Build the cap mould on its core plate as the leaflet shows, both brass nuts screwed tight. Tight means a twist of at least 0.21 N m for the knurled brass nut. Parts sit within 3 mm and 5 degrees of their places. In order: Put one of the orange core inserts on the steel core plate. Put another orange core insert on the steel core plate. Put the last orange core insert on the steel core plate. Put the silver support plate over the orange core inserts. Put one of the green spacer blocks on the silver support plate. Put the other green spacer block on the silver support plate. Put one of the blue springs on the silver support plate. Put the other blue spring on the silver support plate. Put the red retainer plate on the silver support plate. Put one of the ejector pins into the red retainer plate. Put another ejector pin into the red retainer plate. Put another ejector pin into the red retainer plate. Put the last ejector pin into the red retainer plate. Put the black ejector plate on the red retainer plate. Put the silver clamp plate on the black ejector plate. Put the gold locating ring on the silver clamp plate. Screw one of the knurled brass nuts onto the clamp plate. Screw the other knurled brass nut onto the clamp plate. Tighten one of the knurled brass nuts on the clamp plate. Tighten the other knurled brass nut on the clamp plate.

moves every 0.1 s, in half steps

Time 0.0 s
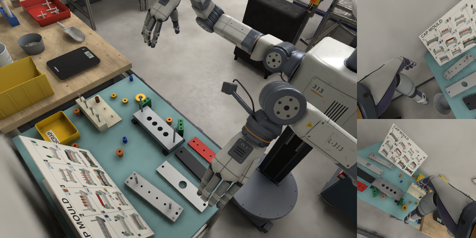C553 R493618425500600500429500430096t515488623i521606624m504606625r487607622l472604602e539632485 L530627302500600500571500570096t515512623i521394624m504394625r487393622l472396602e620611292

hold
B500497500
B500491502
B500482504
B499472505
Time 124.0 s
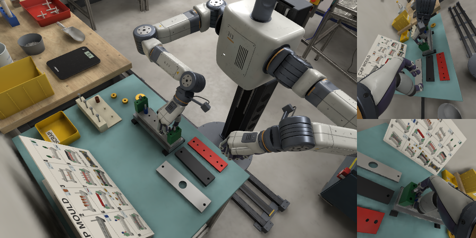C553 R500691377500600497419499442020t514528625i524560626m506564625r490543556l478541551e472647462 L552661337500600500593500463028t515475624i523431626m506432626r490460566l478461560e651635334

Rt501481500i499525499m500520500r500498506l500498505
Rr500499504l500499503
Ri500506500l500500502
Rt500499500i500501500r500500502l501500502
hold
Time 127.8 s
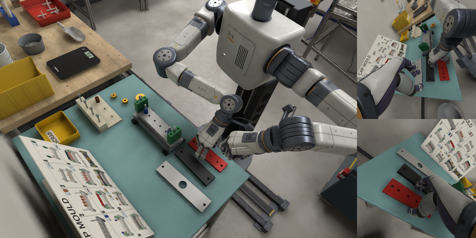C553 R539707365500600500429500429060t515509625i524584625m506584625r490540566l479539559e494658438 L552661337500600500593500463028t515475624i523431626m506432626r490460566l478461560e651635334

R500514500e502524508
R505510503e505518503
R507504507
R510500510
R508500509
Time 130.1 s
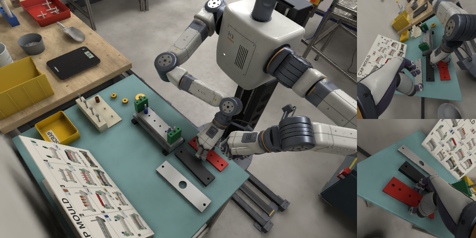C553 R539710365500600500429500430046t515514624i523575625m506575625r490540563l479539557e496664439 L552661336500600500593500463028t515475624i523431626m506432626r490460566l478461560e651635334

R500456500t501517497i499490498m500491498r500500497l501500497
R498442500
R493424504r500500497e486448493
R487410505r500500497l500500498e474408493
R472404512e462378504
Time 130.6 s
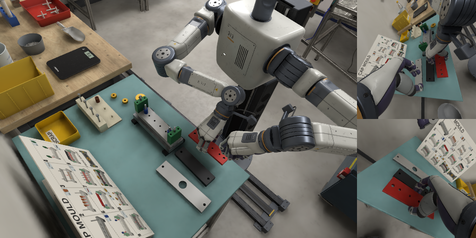C553 R538694366500600500429500430045t515514624i523574625m506574625r491540559l479539554e493653438 L552661336500600500593500463028t515475624i523431626m506432626r490460566l478461560e651635334

R457404521e453366522
R439412531t501517498i500492499r499501498l500501499e446382546
R424426538500502498500e447402560
R411444543e442432575
R407456544r500501499l500501499e443458581
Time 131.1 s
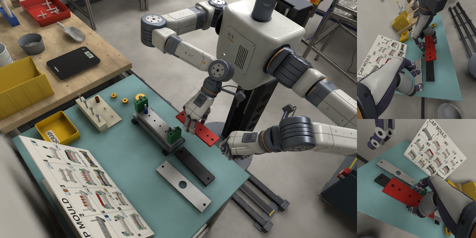C553 R522674373500600499428500431045t515514624i524574625m507574625r490541557l479540552e480626450 L552661336500600500593500463028t515475624i523431626m506432626r490460566l478461560e651635334

R402470549
R402478549502502500500
R400488549r500502499l500501499
R403498546e460524584
R412510541500502502500e467530576
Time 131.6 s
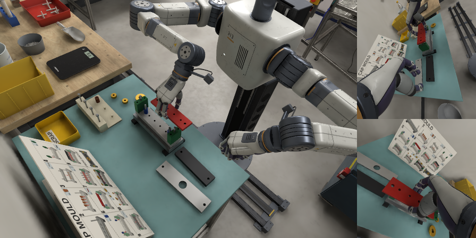C553 R497669386501600500427500431045t515514624i524574625m507574625r490543556l478542551e467626472 L552661336500600500593500463028t515475624i523431626m506432626r490460566l478461560e652635334

R431522533e478526560
R455534521e486520542
R478536511500500500500e491520526
R493532504e495518513
R498526500e498512502
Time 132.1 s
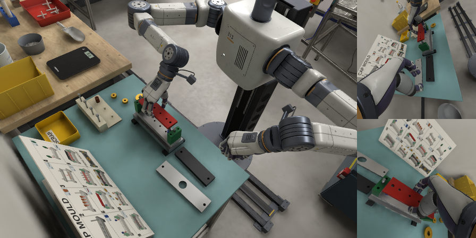C553 R487677391500600500427500432045t515514624i524574625m507574625r490543556l478542551e464632482 L552661336500600500593500463028t515475624i523431626m506432626r490460566l478461560e651635334

R500514500
hold
hold
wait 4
R500502500
R500506498
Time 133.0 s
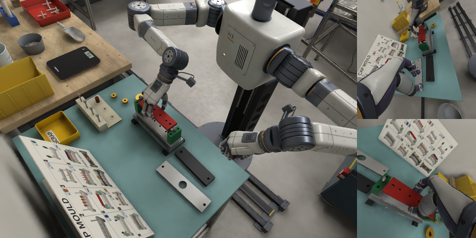C553 R487679391500600500427500432045t515514624i524574625m507574625r490543556l478542551e464633482 L552661336500600500593500463028t515475624i523431626m506432626r490460566l478461560e651635334

R500510498
R498508498
R498508498
R500506500498500500500
R502506500
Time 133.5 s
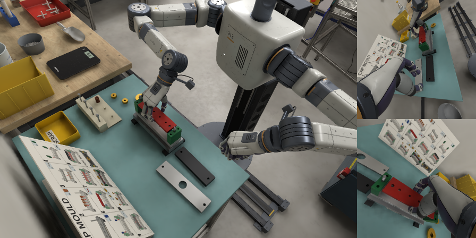C553 R486682391500600500427500432045t515514624i524574625m507574625r490543556l478542551e464634482 L552661336500600500593500463028t515475624i523431626m506432626r490460566l478461560e651635334

R500506500
hold
hold
hold
R500506500
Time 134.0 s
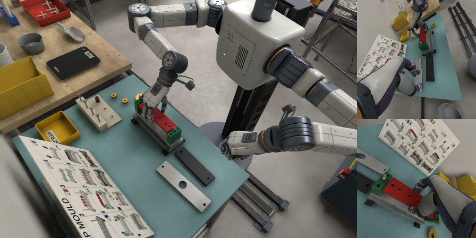C553 R486683391500600499427499432045t515514624i524574625m507574625r490543556l478542551e464635482 L552661336500600500593500463028t515475624i523431626m506432626r490460566l478461560e651635334

R500512500
R500518500
R500516500
R500514500
R500510500
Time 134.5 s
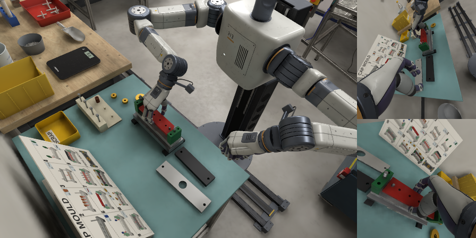C553 R486687391500600499427500432045t515514624i524574625m507574625r490543556l478542551e464637482 L552661337500600500593500463028t515475624i523431626m506432626r490460566l478461560e651635334

R500506500
hold
hold
R500500500t501513499i499494499m499494499 L498486500
Rt500504500i500498500m500498500 L492470502
R500490500t500499500i500501500m500501500 L475464505500496500500
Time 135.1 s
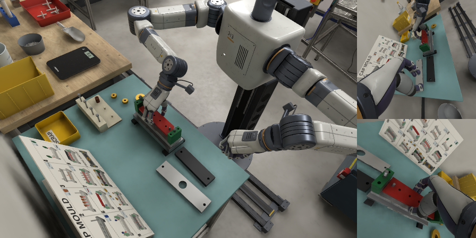C553 R486688391500600499427499432046t515514625i524574625m506574625r490543556l478542551e464638482 L552659337500600500593500463028t515475624i523431626m506432626r490460566l478461560e650634333

R500482502t500497500i500503500m500503500 L453470510500492500500
R500484500t500495500i500505500m500505500 L428482515500488500500e442458475
Rt500494500i500510500m500510500r500498504l500499504 L408492517500484500500e429446474
Rt500497500l500499503 L396498519500482500500
Rr500498507l501498506 L392500520500482500500
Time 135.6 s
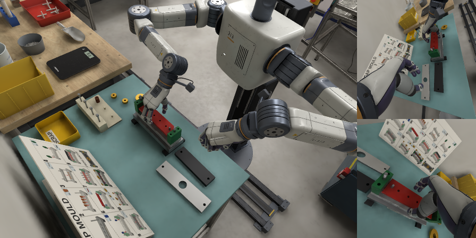C553 R486685391500600499427499432061t515508625i524583626m506583625r490541559l478541553e464637482 L533654340500600500596500474028t515475624i523431626m506432626r490460566l478461560e635623327

Rr500500504l500500503 L390500523500482500500
Rr500500504l500500503 L390500523500482502500
Rl500500502 L392500522498482502500
Rr500500502 L394502520498482502500e401458504
Rr500500502 L406506519500484502500
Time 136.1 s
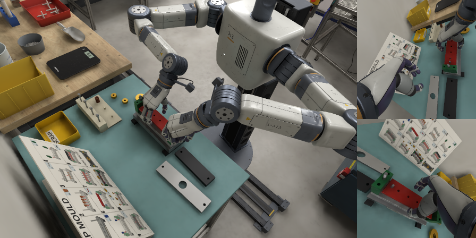C553 R486685391500600499427500432062t515508625i524585625m506585625r490541564l478540558e464637482 L506654346500600500599500489028t515475624i523431626m506432626r490460566l478461560e610611325

Rl501500501 L422510516500486502500
Rr500499501 L445520511500490500500
L464526505498494500500
Rl500499501 L482528502
L494526501500498502500
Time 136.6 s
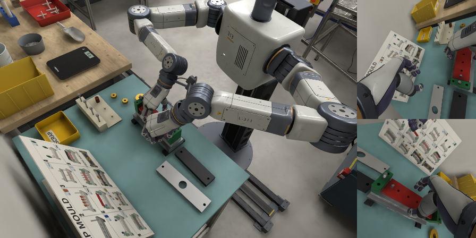C553 R486685391500600499427500432062t515508625i524585625m506585625r490540566l479540559e464637482 L492659349500600500600500496028t515475624i523431626m506432626r490460566l478461560e596609327

L500516500
hold
hold
R494480501t500505500i500494500m500494500
R482462502500498500500t500511500i500488500m500488500
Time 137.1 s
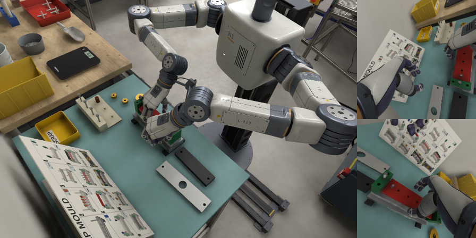C553 R486684391500600499427500432061t515509625i524584626m506584625r490540566l479539559e464636482 L492661349500600500600500497028t515475624i523431626m506432626r490460566l478461560e597610327

R449460502500494500500t500511500i500488500m500488500e494474530
R419476504500490500500t500510500i500495500m500495500
R395488505500488500500t500503500i500496500m500496500
R385498505500486500500t500503500m500498500
R383500506500486500500t500501499
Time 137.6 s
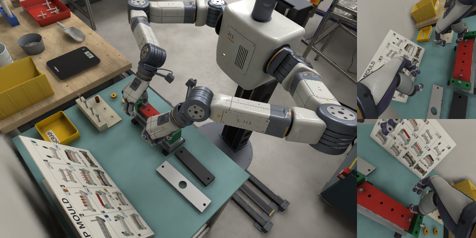C553 R466679392500600500433500426037t515520625i524572626m506572625r490540566l479539559e462634492 L492660349500600500600500497028t515475624i523431626m506432626r490460566l478461560e597610327

R383500506500486500500t500507498i499496499m500496499r500500498l500500499e498504529
R382500504500484500500t500501500i499500500m500499500r500500501l501500500e499504523
R384500503498484500500i500501500m500501500r500500501e498506509
R393502506498486502500l500500501e498508502
R405506505498490502500m500501500e499506494
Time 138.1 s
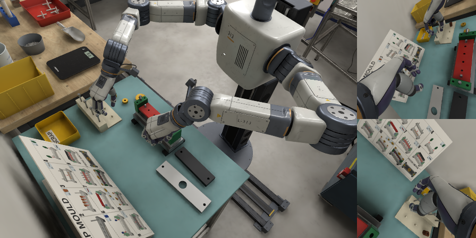C553 R437679394501600500443500418034t515522624i524571625m506571625r490540566l479539560e462635496 L492661349500600500600500497028t515475624i523431626m506432626r490460566l478461560e597610327

R431514502500492502500e500508490
R453522501500494502500
R478528501
R490526500
R498518500 L500500502
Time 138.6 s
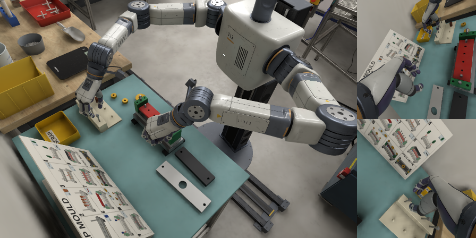C553 R426683394500600500447500415034t515522625i524571625m506571625r490540566l478539560e462638494 L492660349500600500600500497028t515475624i523431626m506432626r490460566l478461560e597610327

hold
hold
hold
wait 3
R502508500t500506500i500495500m500495500
R502518500
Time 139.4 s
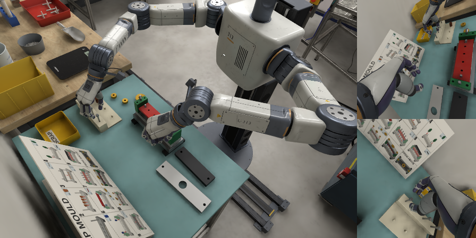C553 R426686394500600500447500415029t515525625i524569625m506569625r490540566l478539560e462639494 L492660349500600500600500497028t515475624i523431626m506432626r490460566l478461560e597610327

R502524500500500498500i500495500m500495500
R500520500t500505500i500495500m500495500
R500516500t500504500i500495500m500495500
R500512500t500504500i500495500m500495500
Rt500505500i500494500m500495500
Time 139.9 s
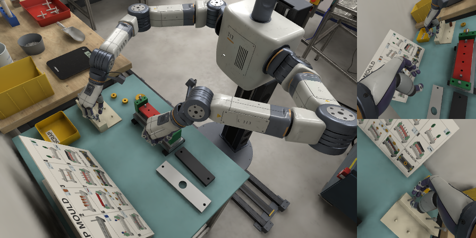C553 R426690394500600500447500415015t515531625i524561626m506561625r490540566l478539560e462642494 L492661349500600500600500497028t515475624i523431626m506432626r490460566l478461560e597610327

Rt500505500i500494500m500495500
Rt500505500i500494500m500495500
Rt500505500i500494500m500495500
Rt500501500i500494500m500495500
Rt500504499i499498499m500499499r500500499
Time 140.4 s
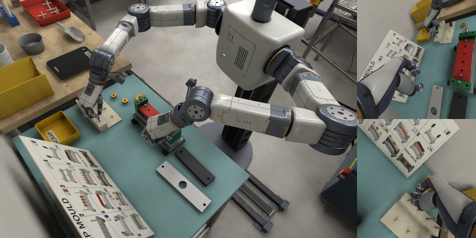C553 R426690394500600500447500415005t515535625i525554626m507556626r490540566l478539560e462642494 L492660349500600500600500497028t515475624i523431626m506432626r490460566l478461560e597610327

Rt501509497i498498498m499497498r500500498l501501498
Rt501514495i498497498m499496497r500500497
Ri499496498r500500497l501500497
Ri499493498m500494497r500500497l501500497
Rr500500497
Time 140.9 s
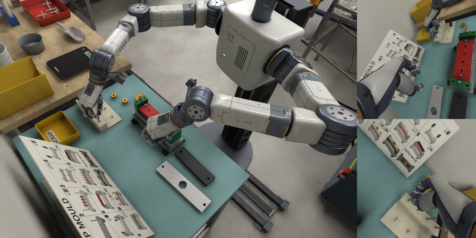C553 R426690394500600500447500415002t516538624i524554626m506556625r490540562l479539556e462642494 L492661349500600500600500497028t515475624i523431626m506432626r490460566l478461560e597610327

Rt500510497r500500497l500500498
Rr500500497l500500498
R500498500
R500488500t501511496i499495498r500501497l500501498
R500474500
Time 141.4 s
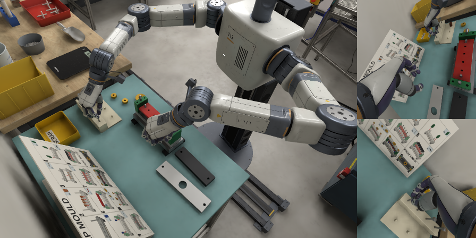C553 R426689394500600500447500415002t515538624i524553625m506556625r491540558l479540553e462641494 L492661349500600500600500497028t515475624i523431626m506432626r490460566l478461560e597610327

R500458500
R502444500r499501499l500501498
R510428498
R522416496e500456498
R551422491r500501499l500501499e502454500
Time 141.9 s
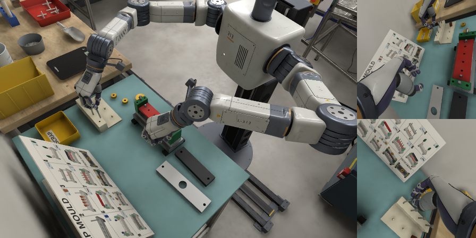C553 R429672394500600499447500415002t515538624i524553625m506556625r490541557l478541551e462635494 L492660349500600500600500497028t515475624i523431626m506432626r490460566l478461560e597610327

R577434486
R599460486
R606468480
R610486481
R610494481
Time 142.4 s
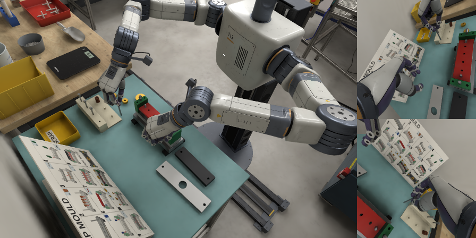C553 R454663389500600499447500415002t515538624i524553625m506556625r490542556l478542551e463628493 L492660349500600500600500497028t515475624i523431626m506432626r490460566l478461560e597610327

R612498481
R612500481e507482464
R612498481e508478462
R610500481
R597502484
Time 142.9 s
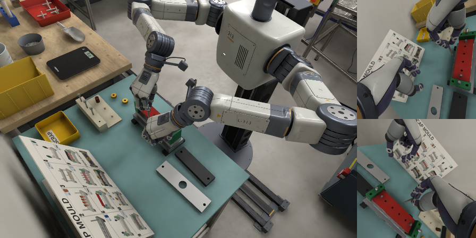C553 R482663384500600499447500415002t515538624i524553625m506556625r490542556l478542551e464624484 L492661349500600500600500497028t515475624i523431626m506432626r490460566l478461560e597610327

R585500485
R567498488
R551500491
R532508495
R514514497 L500500500
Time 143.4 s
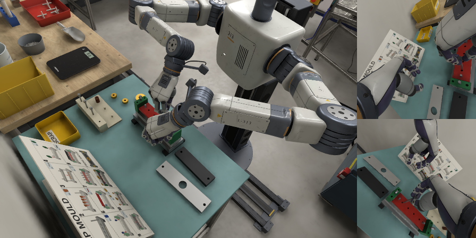C553 R496664382500600500447500415002t515538624i524553625m506556625r490542556l478542551e467623475 L493660349500600500600500497028t515475624i523431626m506432626r490460566l478461560e597610327

R504512499
hold
hold
R500500500
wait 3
R500502502498500502500
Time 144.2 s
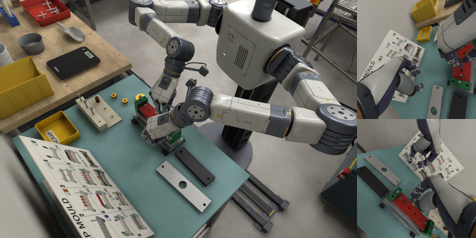C553 R496665381500600500447500415002t515538624i524553625m506556625r490542556l478542551e467623475 L492661349500600500600500497028t515475624i523431626m506432626r490460566l478461560e597610327

R502504502495500505500
R503506504493500506500
R503506504495500503500
R500506502
R500508500
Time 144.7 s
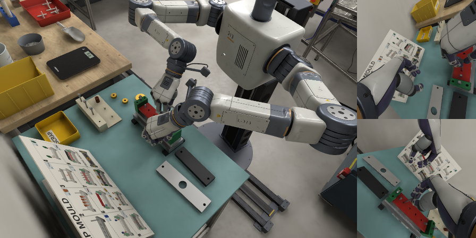C553 R497667382497600496447495415002t515538624i524553625m506556625r490542556l478542551e466624476 L492661349500600500600500497028t515475624i523431626m506432626r490460566l478461560e597610327

R500508500
R500508500t500510497i498495498m500493497r500501500
R500506500
hold
hold
hold
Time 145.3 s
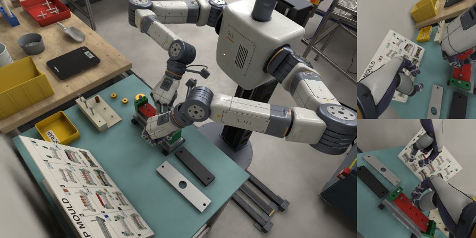C553 R497668382497600496447495415003t515537624i524553625m507556625r490543556l478542551e466625476 L492661349500600500600500497028t515475624i523431626m506432626r490460566l478461560e597610327

R500514500
R500528500e498506502
R500534500e498514500
R500526500e498512500
R500522500
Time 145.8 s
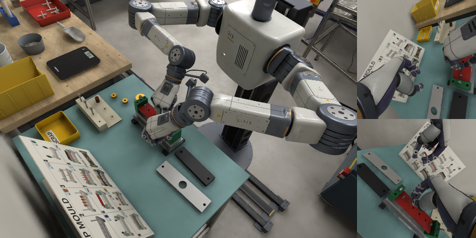C553 R497674382497600496447495415003t515537624i524553625m507556625r490543556l478542551e466628476 L492660349500600500600500497028t515475624i523431626m506432626r490460566l478461560e597610327

R500518500
R500514500
R500510500
R500514500
R500518502
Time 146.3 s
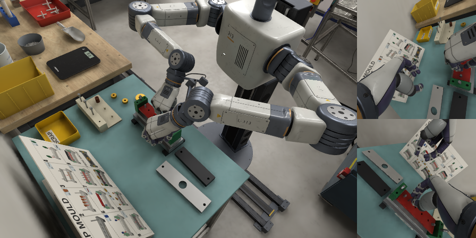C553 R496678382497600496447495415003t515537624i524553625m507556625r490543556l478542551e466630476 L492661349500600500600500497028t515475624i523431626m506432626r490460566l478461560e597610327

R500524502
R500528500
R500526500
R500522500
R500518500
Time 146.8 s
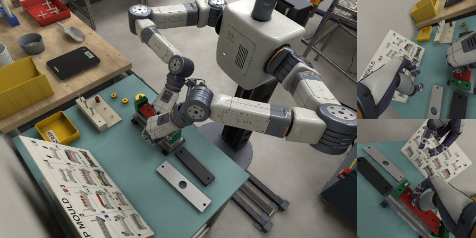C553 R497684382497600496447495415003t515537624i524553625m507556625r490543556l478542551e466634476 L492661349500600500600500497028t515475624i523431626m506432626r490460566l478461560e597610327

R500514500
R500508500
hold
hold
hold
